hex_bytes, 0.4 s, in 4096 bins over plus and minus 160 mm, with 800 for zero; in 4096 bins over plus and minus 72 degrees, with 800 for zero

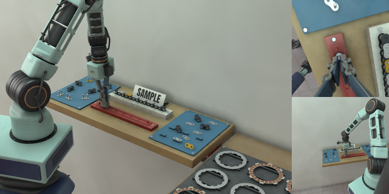R -168 927 1724, 6 100 1, 60 -4 80, 5. Base. Camera 1846, 0 47 89, 100 0 0

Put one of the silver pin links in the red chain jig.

81C7F581D830829800F66800800800
